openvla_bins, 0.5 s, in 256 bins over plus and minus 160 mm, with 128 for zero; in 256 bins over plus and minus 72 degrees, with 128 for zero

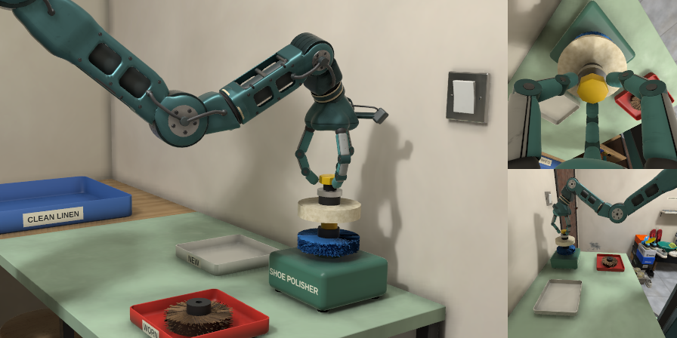R 144 16 1363, -1 99 17, -65 12 -75, 43, tips 0 -30 152, 26 15 152, -25 15 152. Base. Camera 479, 1 -99 -17

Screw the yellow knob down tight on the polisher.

128 128 128 128 38 112 86 128 127 128 129 128 128 127 128 128 128 128 128
